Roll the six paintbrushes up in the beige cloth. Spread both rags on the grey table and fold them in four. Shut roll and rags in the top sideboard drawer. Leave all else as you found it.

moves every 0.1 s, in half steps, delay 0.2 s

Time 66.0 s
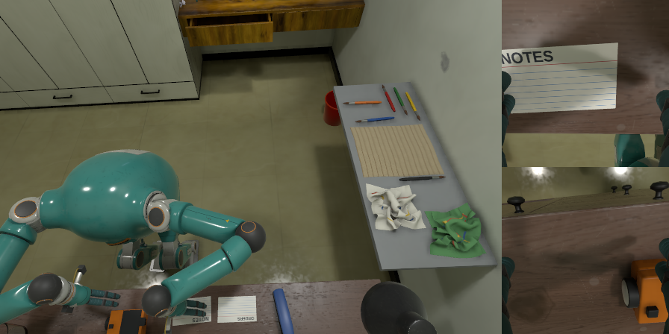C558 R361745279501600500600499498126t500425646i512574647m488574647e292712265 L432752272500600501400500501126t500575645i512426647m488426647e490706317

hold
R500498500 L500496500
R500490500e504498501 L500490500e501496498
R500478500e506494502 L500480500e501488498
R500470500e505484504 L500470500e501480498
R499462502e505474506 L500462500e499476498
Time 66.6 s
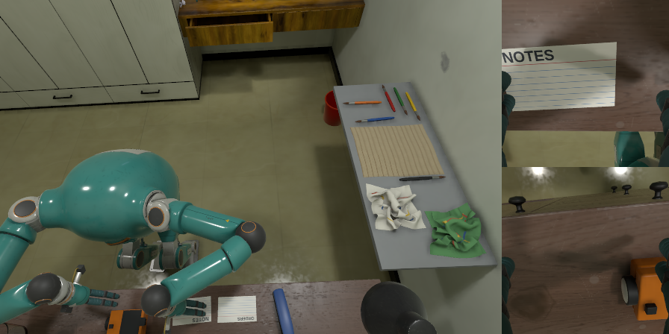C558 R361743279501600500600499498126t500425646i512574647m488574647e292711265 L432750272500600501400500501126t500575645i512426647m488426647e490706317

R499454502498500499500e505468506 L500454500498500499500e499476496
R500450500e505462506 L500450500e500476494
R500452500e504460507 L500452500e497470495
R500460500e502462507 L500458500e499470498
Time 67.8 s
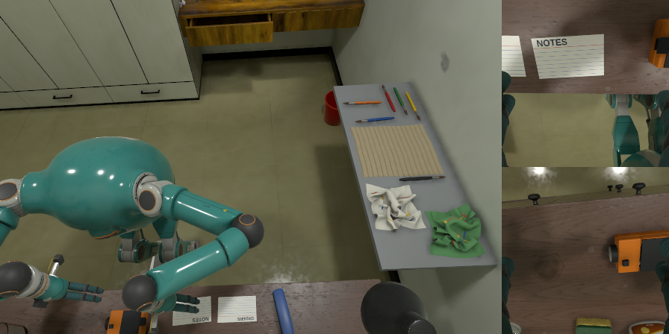C558 R361716279501600499600499498126t500425646i512574647m488574647e293689269 L432722272501600500400501501126t500575645i512426647m488426647e489688315

R500462500e499460510 L500460500e498468501
R500458500498500499500e498454512 L500458500e497462503
R500456500e498452514 L500456500e497462503
R499458502e497450516 L499456502e496460505
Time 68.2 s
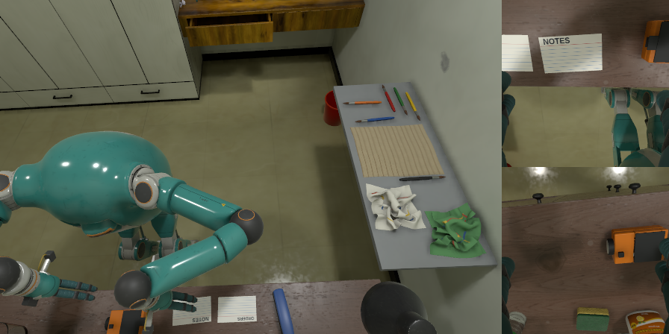C558 R361706279501600499600499498126t500425646i512574647m488574647e293680271 L432713272501600499400501501126t500575645i512426647m488426647e489680315

R499456502e497446518 L499454502e496458507
R500456500e496448520 L500454500498500501500e496460507
R500456500e496448522 L500458500e495462509
R501454502498500501500e497446524 L500462500500500500500e493462508
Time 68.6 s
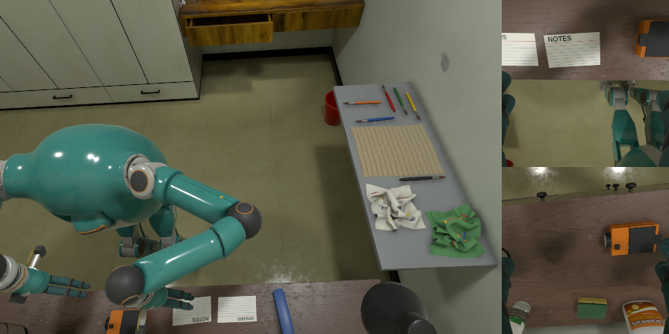C558 R361696280501600498600499498126t500425646i512574647m488574647e292669274 L432703273501600499400501501126t500575645i512426647m488426647e488671316

R502438509491500502500e500432529 L500464500e491464508
R499418516485500500500e497414537 L500464500e491466510
R500418521484500499500e496410543 L500470500e490470512
R501436519485500500500e496428543 L500484500502500501500e488478511
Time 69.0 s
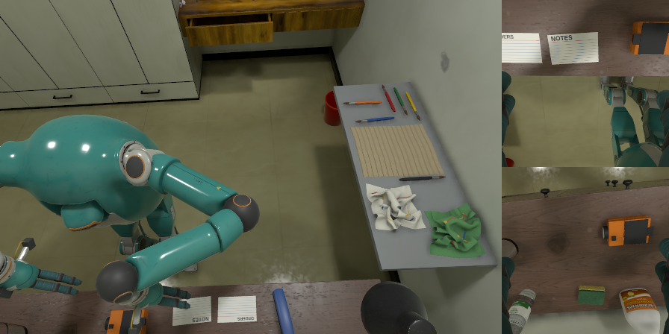C558 R361684281500600493600500498126t500425646i512574647m488574647e292656280 L432694272500600499400500501126t500575645i512426647m488426647e487663318

R500462513492500500500e498456529 L501496498e490490505
R501486504 L499504496502500501500
L499508496
L501496498500500500500
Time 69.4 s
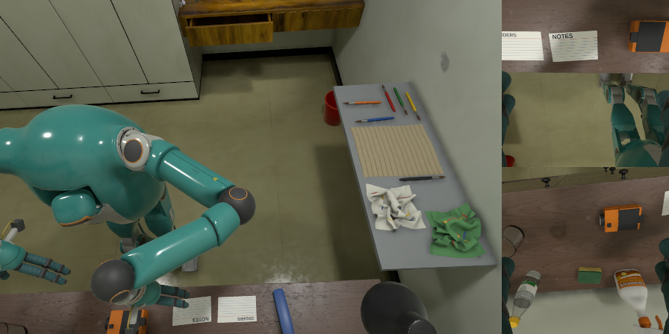C558 R361672284501599485600499499126t500425646i512574647m488574647e291640288 L432692273500600500400500502126t500575645i512426647m488426647e484658320

hold
hold
E497497
E480482
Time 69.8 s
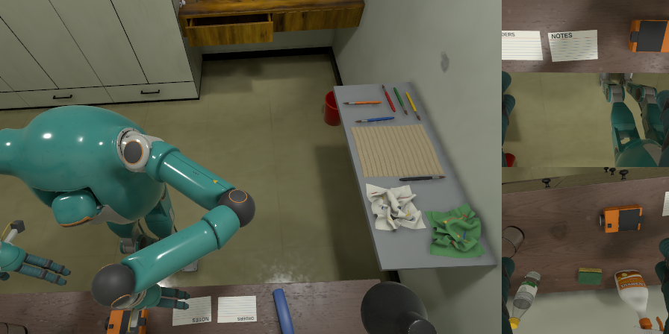C558 R361672284501599485600499498126t500425646i512574647m488574647e291640288 L432692272500600501400500502126t500575645i512426647m488426647e484659319

E454460
E435443
E435444
E456462
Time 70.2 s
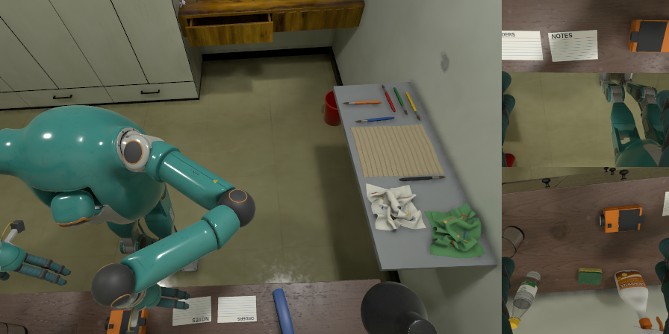C558 R361672284501599485600499498126t500425646i512574647m488574647e291640288 L432692272500600501400500502126t500575645i512426647m488426647e484659319

hold
hold
hold
hold
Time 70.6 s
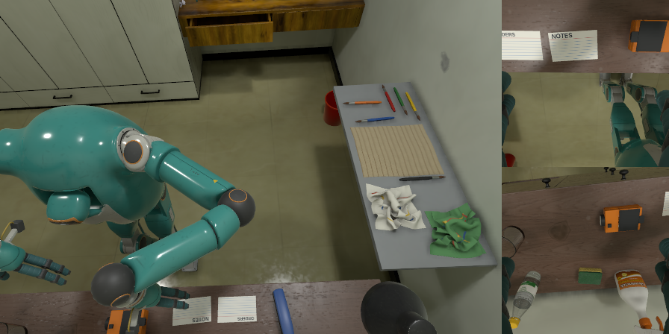C558 R361672284501599485600499498126t500425646i512574647m488574647e291640288 L432692272500600501400500502126t500575645i512426647m488426647e484659319

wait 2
E503500
E520500
E550500
E585500
E612500
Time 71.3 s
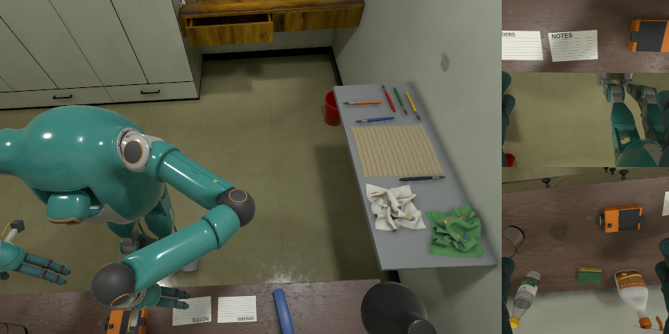C558 R361672284501599485600499498126t500425646i512574647m488574647e291640288 L432692272500600501400500502126t500575645i512426647m488426647e484659319

E624500
E620500
E599500
E564500
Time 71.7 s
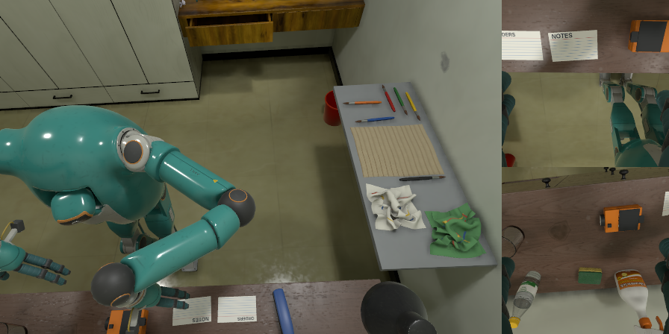C558 R361672284501599485600499498126t500425646i512574647m488574647e291640288 L432692272500600501400500502126t500575645i512426647m488426647e484658319

hold
hold
hold
hold
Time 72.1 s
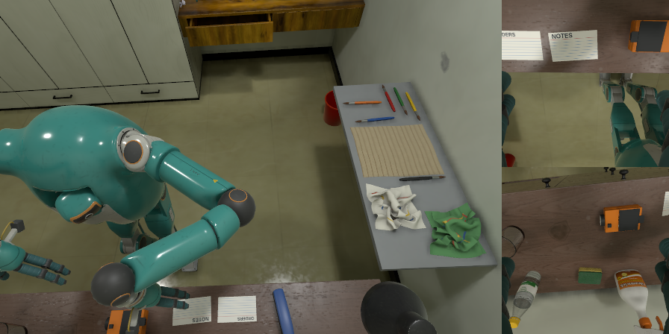C558 R361672284501599485600499499126t500425646i512574647m488574647e291640288 L432692272500600501400500502126t500575645i512426647m488426647e484658319

hold
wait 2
E490500
E469500
E440500
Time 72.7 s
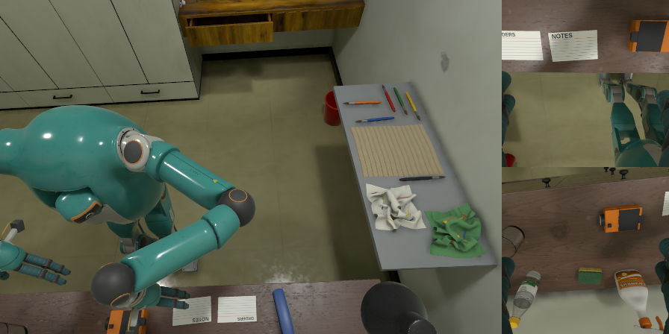C558 R361672284501599485600499498126t500425646i512574647m488574647e291640288 L432692272500600501400500502126t500575645i512426647m488426647e484658319

E409500
E382500
E361500
E346500
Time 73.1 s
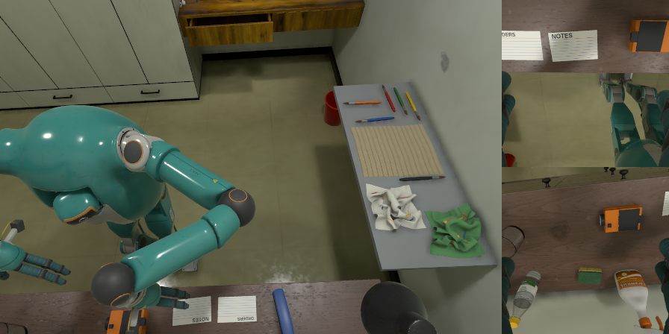C558 R361672284501599485600499498126t500425646i512574647m488574647e291640288 L432692272500600501400500502126t500575645i512426647m488426647e484658319

E340500
E341500
E351500
E369500
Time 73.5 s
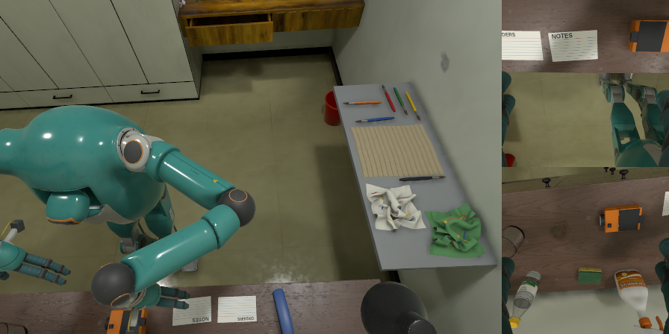C558 R361672284501599485600499498126t500425646i512574647m488574647e291640288 L432692272500600501400500502126t500575645i512426647m488426647e484658319

E394500
E425500
E457500
hold
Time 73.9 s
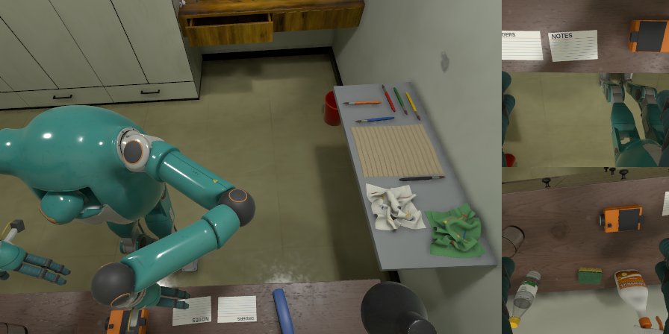C558 R361672284501599485600499498126t500425646i512574647m488574647e291640288 L432692272500600501400500502126t500575645i512426647m488426647e484658319

hold
hold
hold
hold
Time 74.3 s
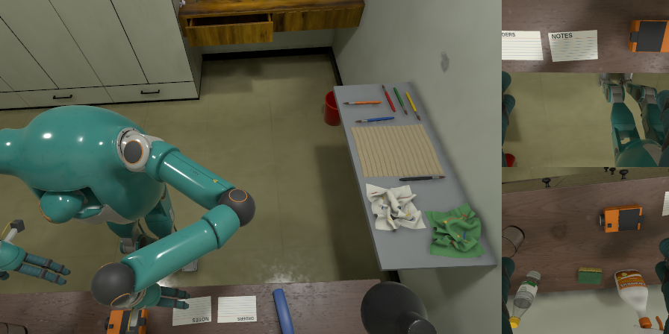C558 R361672284501599485600499499126t500425646i512574647m488574647e291640288 L432692272500600501400500502126t500575645i512426647m488426647e484658319

hold
B499500500
B492500500
B481500500
B468500500
B456500500
B447500500
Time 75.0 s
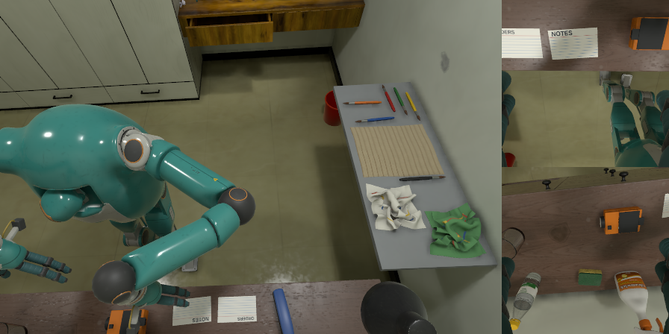C558 R361672286501599486600499498126t500425646i512574647m488574647e291640292 L432692275500600502400500502126t500575645i512426647m488426647e484659323

B441500500
B438500500
B438500500
B441500500
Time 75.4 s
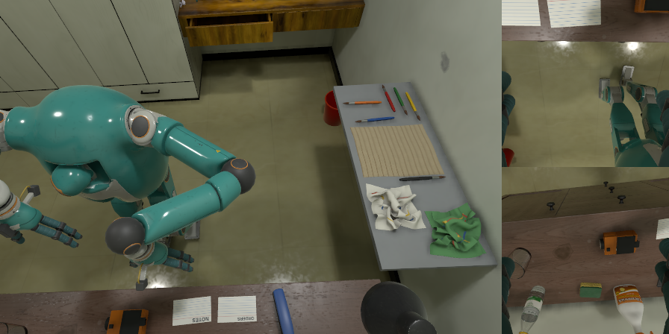C558 R362672310501599485600499499126t500425646i512574647m488574647e291640314 L433692298500600501400500502126t500575645i512426647m488426647e485658345

B446500500
B454500500
B465500500
R500502494500500500500 B477500500
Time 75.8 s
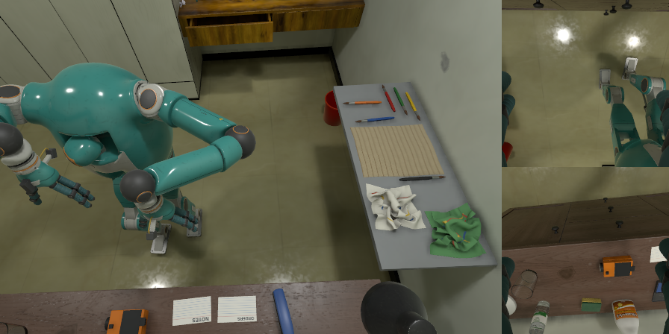C558 R362671336501599485600499499126t500425646i512574647m488574647e292640340 L433692324500600501400500502126t500575645i512426647m488426647e485658371

B490500500
B499501502
B503503508
R500500497 B503505515
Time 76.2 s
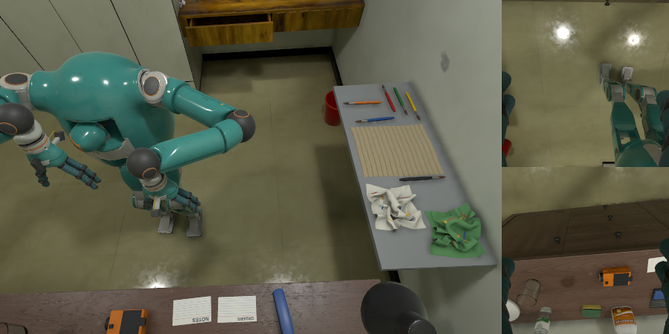C558 R362671348501599484600499499126t500425646i512574647m488574647e292640351 L433692336500600501400500502126t500575645i512426647m488426647e485658383

B503507522
B503510528
B504512535
B506514541
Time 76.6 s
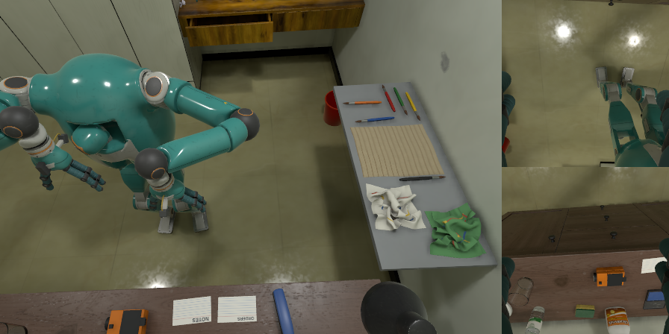C558 R368672346501599485600499503126t500425646i512574647m488574647e297640347 L439692337500600501400500497126t500575645i512426647m488426647e489658386

B507516547
B507518552
B508519558
B508521563
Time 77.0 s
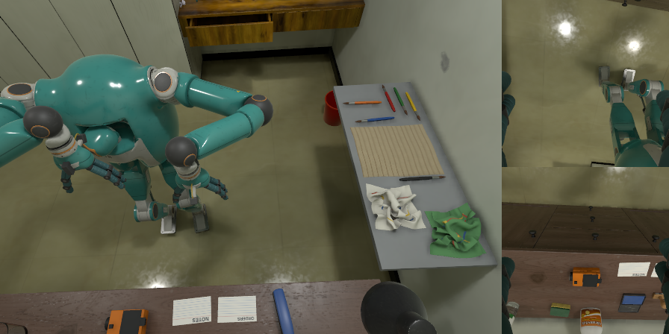C558 R384672345503599485599499515126t500425646i512574647m488574647e315640338 L456692345500600501401500485126t500575645i512426647m488426647e500658400

B509523567
B510524570
B510525574
B510526577
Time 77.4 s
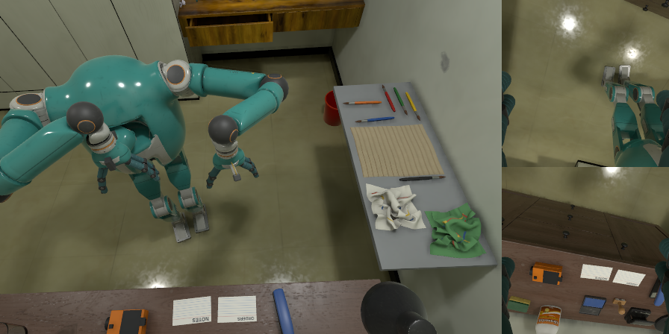C558 R410672348506599486594499533126t500425646i512574647m488574647e343640328 L481692362500600501406500467126t500575645i512426647m488426647e513658424

B510527580
B511528581
B511529582
B511529584
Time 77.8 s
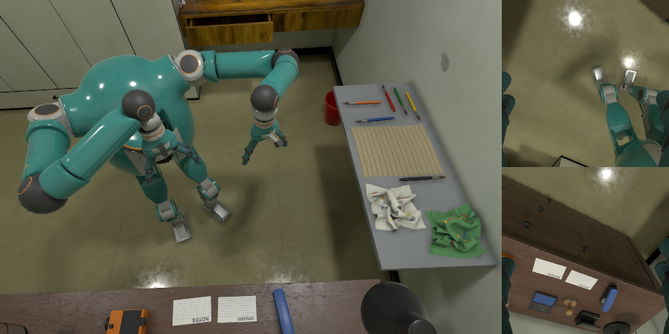C558 R440672358509599488584499554126t500425646i512574647m488574647e380640323 L506692388500600501416500446126t500575645i512426647m488426647e523658456

B511529584
B511528584
B511528583
B511528581
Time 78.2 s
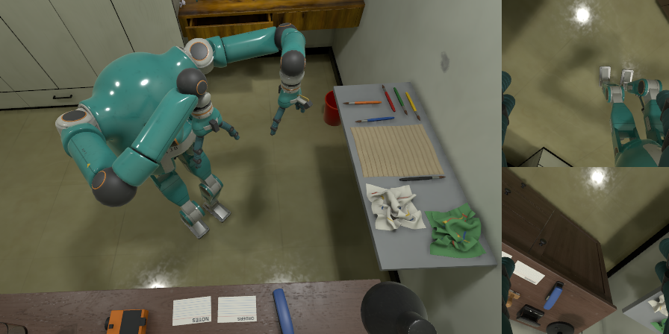C558 R470672377512599490568499574126t500425646i512574647m488574647e420640328 L526692423499600501432500426126t500575645i512426647m488426647e525658493

B510527579
B510526577
B510525574
B509524570
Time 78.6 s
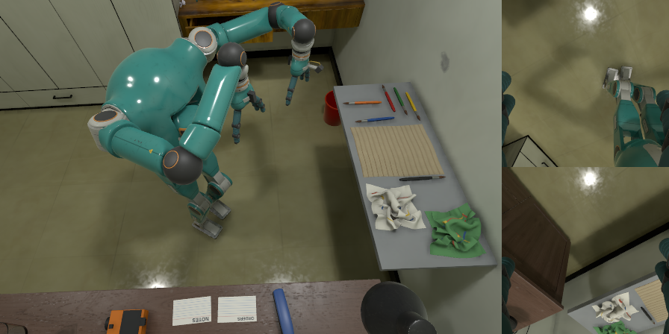C558 R493672402514599493547499588126t500425646i512574647m488574647e457640342 L537692460499600500453500412126t500575645i512426647m488426647e518658528

B509523566
B509521562
B508519557
B507517551
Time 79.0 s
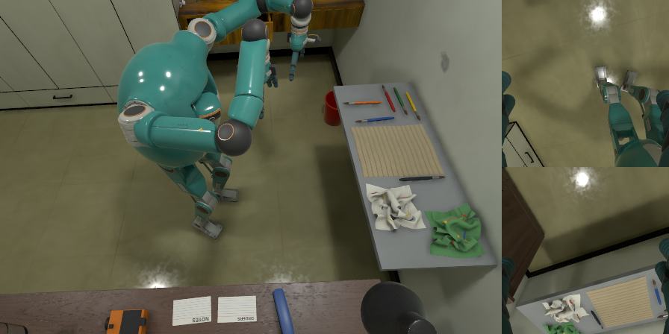C558 R508672429515599497527499596126t500425646i512574647m488574647e486640362 L538692494499600500473500404126t500575645i512426647m488426647e505658557

B506515546
B506514540
B505512534
B504509527
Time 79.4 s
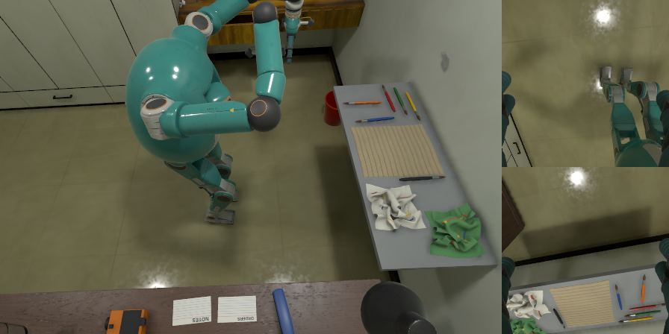C558 R515672450515599499511499599126t500425646i512574647m488574647e504640380 L533692519499600500489500401126t500575645i512426647m488426647e491658575

B503507521
B502505514
B501502508
hold
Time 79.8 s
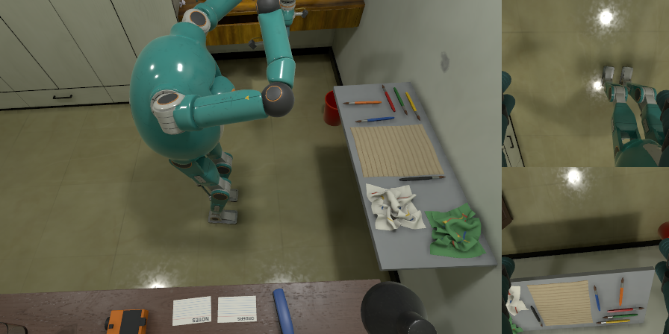C558 R517672462515599500502499600126t500425646i512574647m488574647e512640391 L530692532499600500498500400126t500575645i512426647m488426647e483658585

hold
hold
hold
hold
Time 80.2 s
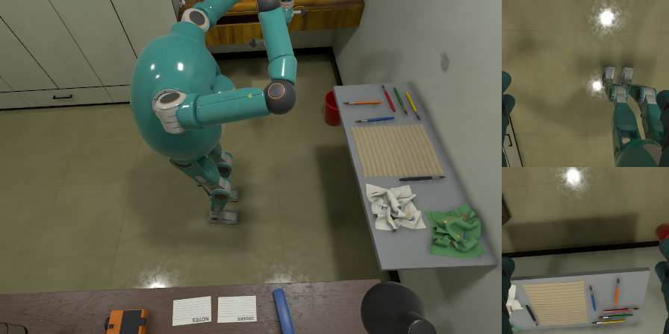C558 R517672463515599501501499600126t500425646i512574647m488574647e514640393 L529692534499600500499500400126t500575645i512426647m488426647e481658586

E508501
E531506
E565512
E597518
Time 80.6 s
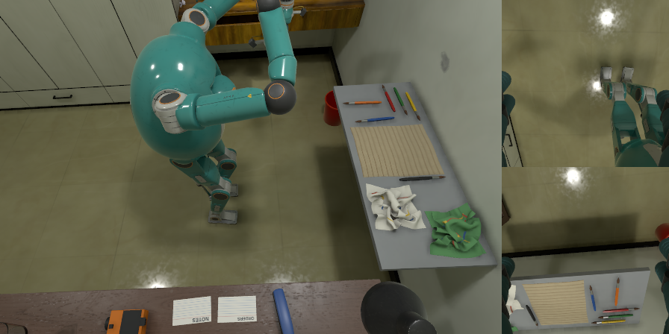C558 R517672463515599501501499600126t500425646i512574647m488574647e514640393 L529692534499600500499500400126t500575645i512426647m488426647e481658586

E619522
E624523
E613521
E586516
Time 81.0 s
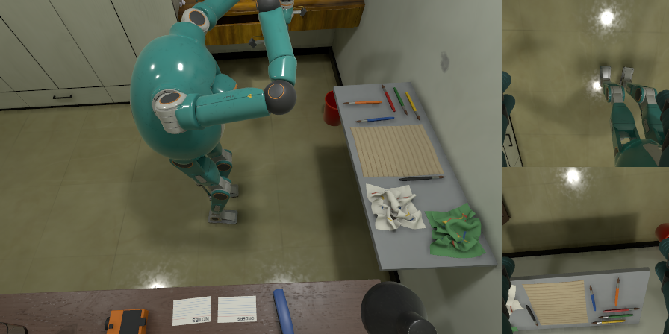C558 R517672463515599501501499600126t500425646i512574647m488574647e514640393 L529692534499600500499500400126t500575645i512426647m488426647e481658586

hold
hold
hold
hold
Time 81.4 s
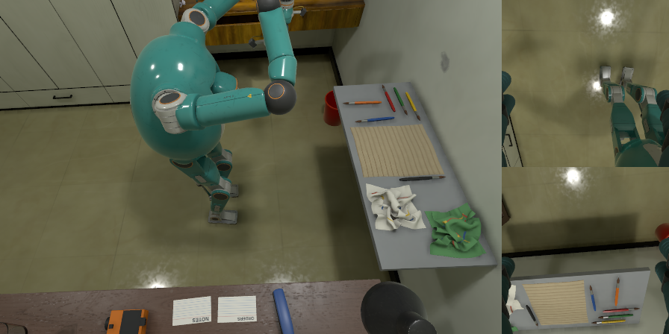C558 R517672463515599501501499600126t500425646i512574647m488574647e514640393 L529692534499600500499500400126t500575645i512426647m488426647e481658586

hold
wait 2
B501500500
B506498500
B515496500
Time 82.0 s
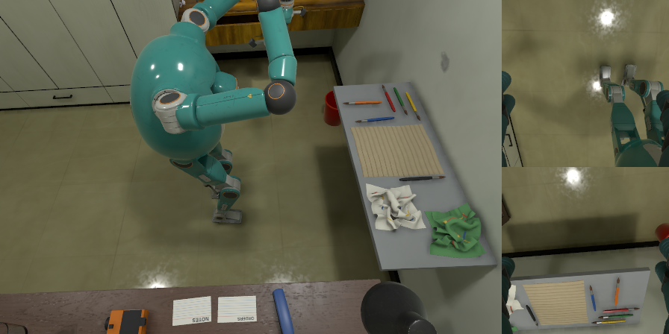C558 R517672463515599501501499600126t500425646i512574647m488574647e514640393 L529692534499600500499500400126t500575645i512426647m488426647e481658586

B525494501
B534492502
B542490502
B550488502
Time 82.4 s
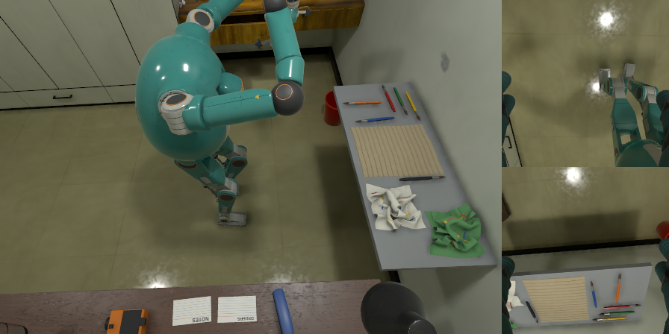C558 R524671461516599501501499600126t500425646i512574647m488574647e520640391 L536692532499600500499500400126t500575645i512426647m488426647e487658584

B555486502
B559485502
B563485502
B565484502
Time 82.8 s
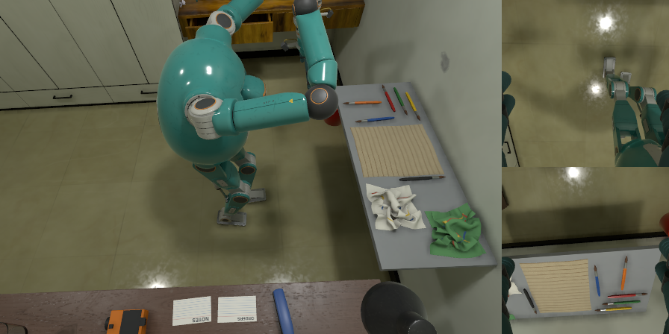C558 R547672456515599501500499600126t500425646i512574647m488574647e541640387 L558692527499600500500500400126t500575645i512426647m488426647e507658580

B566484503
B566484503
B563485502
B559486502
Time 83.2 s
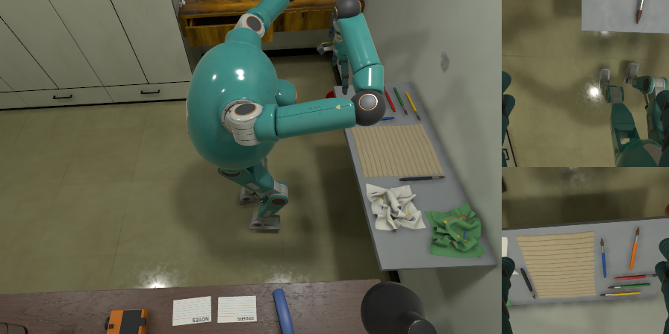C558 R576672450515599501499499600126t500425646i512574647m488574647e570640380 L587692521499600500501500400126t500575645i512426647m488426647e535658573

B555487502
B549488502
B542490502
B534492502
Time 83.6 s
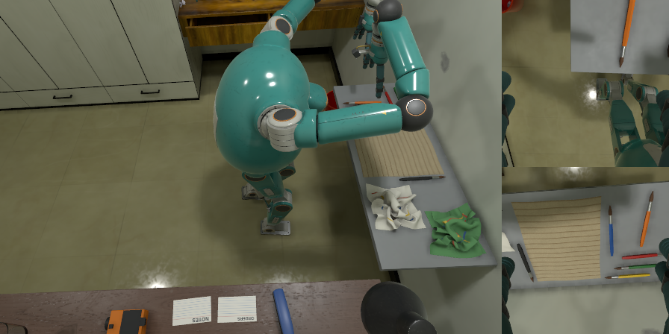C558 R602672444515599501499499600126t500425646i512574647m488574647e597640375 L612692516499600500501500400126t500575645i512426647m488426647e560658567

B525494501
B516496500
hold
hold
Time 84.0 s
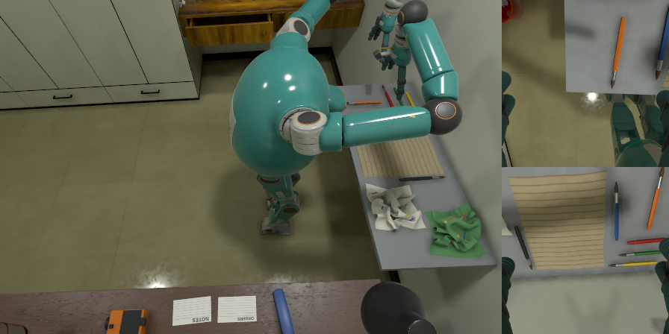C558 R616672442515599501498499600126t500425646i512574647m488574647e613640372 L626692513499600500502500400126t500575645i512426647m488426647e575658564

hold
hold
hold
hold
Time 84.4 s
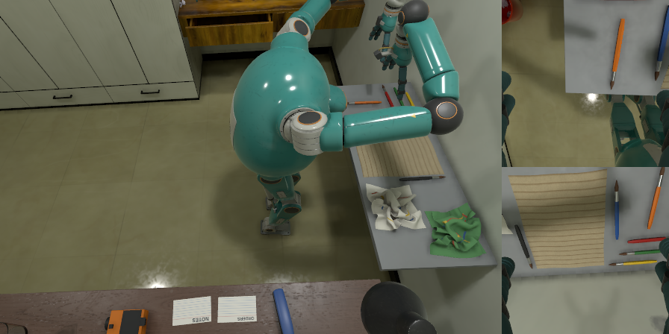C558 R616671442515599501498499600126t500425646i512574647m488574647e614640371 L625692513499600500502500400126t500575645i512426647m488426647e577658563

hold
hold
E501502
E501516
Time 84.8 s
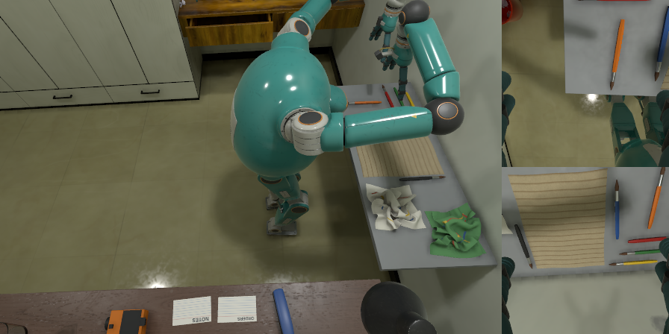C558 R616672441515599501498499600126t500425646i512574647m488574647e614640371 L626692513499600500502500400126t500575645i512426647m488426647e577658563

E500540
E500562
E500566
E500548
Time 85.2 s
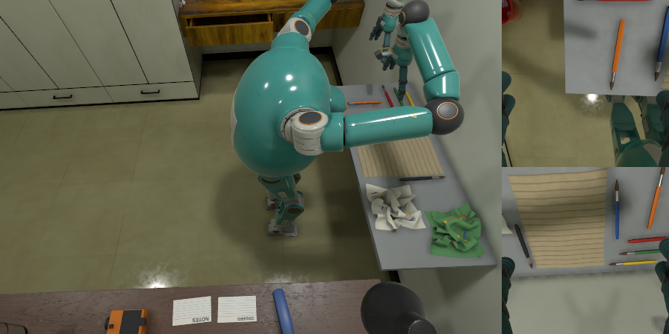C558 R616672441515599501498499600126t500425646i512574647m488574647e614640371 L626692513499600500502500400126t500575645i512426647m488426647e577658563

hold
hold
hold
hold
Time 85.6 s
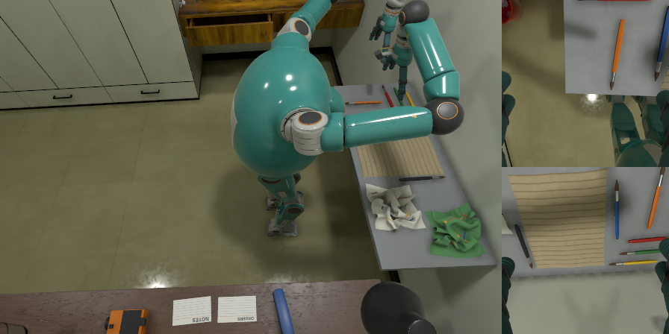C558 R616672441515599501498499600126t500425646i512574647m488574647e614640371 L626692513499600500502500400126t500575645i512426647m488426647e577658563

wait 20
R508510488t500503500i500497500m500497500e510546502 L500508492t500497500i500503500m500503500
R510518478500502502500t500512500i500489500m500489500e512564498 L502516484t500488500i500512500m500512500e506498496
R508516484i500488500m500488500e506540496 L504520480t500488500i500512500m500512500e508496496
Rt500510499i500489499m500489499 L502516480500498500500t500490500i500511500m500511500e506496496
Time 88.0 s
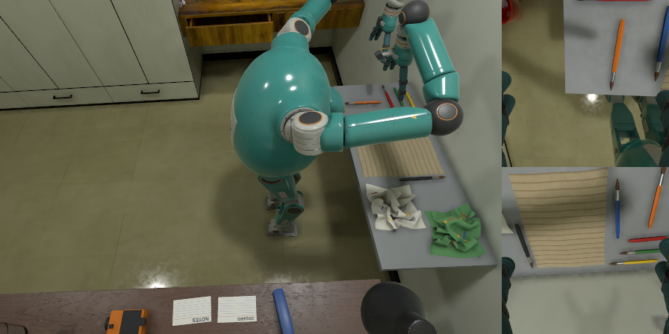C558 R617672441515599501498499600126t500426646i512573647m488573647e615644371 L626692512499600500502500400126t500574646i512427647m488427647e577659563

R498500500t500507499i500490499m500490499 L500512488t500493500i500511500m500511500e504498498
Rt500506500i500489500m500489500 Lt500494500i500511500m500511500
Rt500506500i500488500m500488500 L500500500t500494500i500511500m500511500
Rt500506500i500487497m500487497 Lt500494500i500511499m500511499
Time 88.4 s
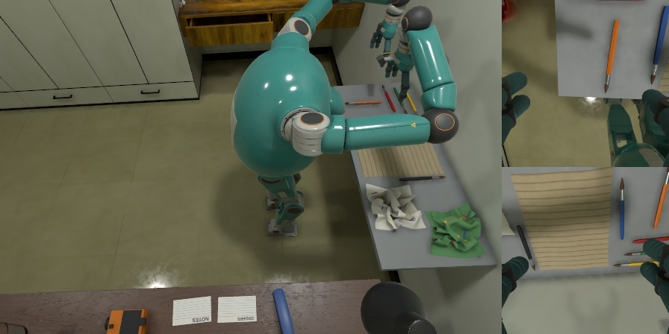C558 R618674438514599501499499600101t500440645i512558647m488558647e616649371 L627696509499600500502500400102t500561646i512442647m488442647e579658562

Rt500508500i500488493m500488493 Lt500493499i500511494m500511494
Rt500508500i500487486m500487486 Lt500492499i500512489m500512489
Rt500509499i500488487m500488487 Lt500491498i500513485m500513485
Rt500509495i500489491m500489491 Lt500491495i500511489m500511489
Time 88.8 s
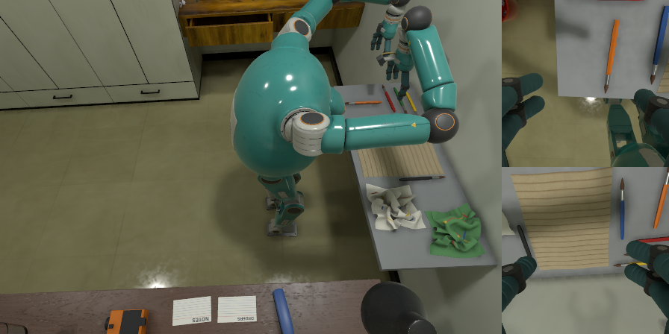C558 R618674438514599501499499600077t500447645i512542644m488542644e616649371 L627696509499600500502500400079t500553646i512457645m488457645e579658562

Rt500509491i500490497m500490497 Lt500491492i500510494m500510494
Rt500510488i500494499m500494499 Lt500490488i500510498m500510498
Rt500512489i500495500m500495500 Lt500488489i500505500m500505500
Rt500510493i500496500m500496500 Lt500490492i500504500m500504500
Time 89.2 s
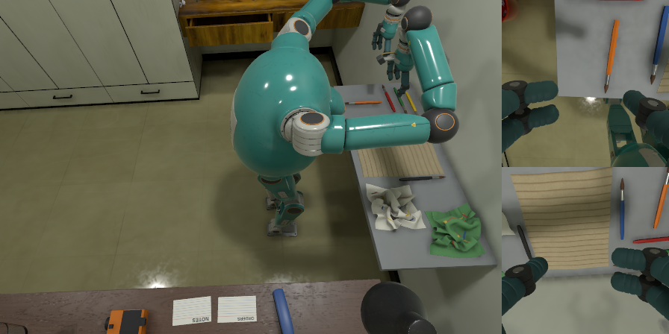C558 R618674438514599501499499600051t500459641i512527631m488527631e616649371 L627696509499600500502500400053t500541641i512472631m488472631e579658562

Rt500507497 Lt500493496i500502500m500502500
Rt500505499 Lt500495499
Rt500505500 Lt500495500
Rt500505499i500499499m500499499 Lt500495500
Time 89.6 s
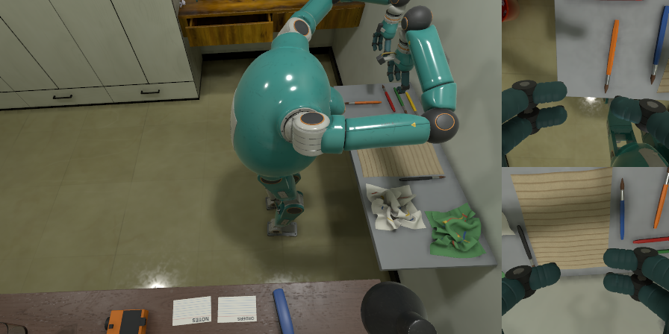C558 R618674438514599501499499600033t500472630i512522631m488522631e616649371 L627696509499600500502500400034t500528629i512478631m488478631e579658562

R504506496500508500500t500502500i500500499m500500499e498490488 L500504496t500498500
R506510490502516502500t500502499i500498499m500498499e494480476 L502508492t500498499i500503499m500503499e502496498
R508512484502522502500t500501500i500500501m500500501e492476472 L502510488t500499500i500501500m500501500e502492498
R508512484502522502500e490476472 L502510488e502492498
